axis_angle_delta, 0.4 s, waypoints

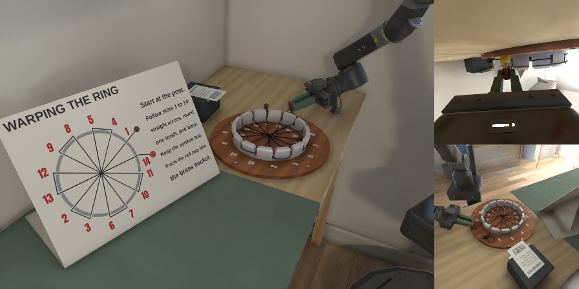R 586 138 53, 20 94 -27, -98 21 2, 15. Camera -130 921 598, 68 -47 -56, -56 -83 1

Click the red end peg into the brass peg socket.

position: -0.1 0.1 -0.9; rotation: -0.27 0.82 0.51 0.2; gripper: 0.0
